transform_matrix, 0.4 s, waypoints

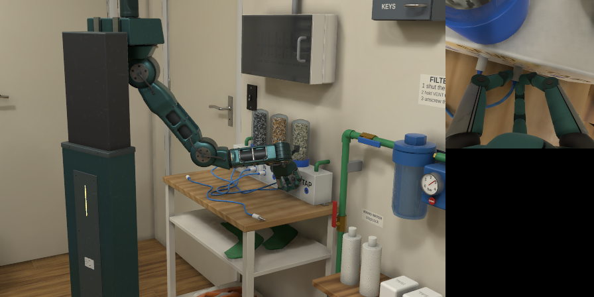R 515 -328 48, 54 1 -84, -52 -79 -34, 6, tips 0 -21 153, 6 3 149, -5 3 148. Base. Camera -1213 -1376 662, 76 61 -23, 62 -78 0
matrix: 0.665 -0.519 0.537 0.515 -0.618 -0.786 0.007 -0.328 0.418 -0.336 -0.844 0.048; gripper: 0.006; thumb: 0.000 -0.021 0.153; index: 0.006 0.003 0.149; middle: -0.005 0.003 0.148
base: 0.000 0.000 0.000

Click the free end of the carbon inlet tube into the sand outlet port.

matrix: 0.664 -0.516 0.541 0.510 -0.619 -0.785 0.011 -0.326 0.419 -0.342 -0.841 0.051; gripper: 0.031; thumb: 0.000 -0.023 0.152; index: 0.019 0.012 0.153; middle: -0.024 0.014 0.153
base: 0.000 0.000 -0.001
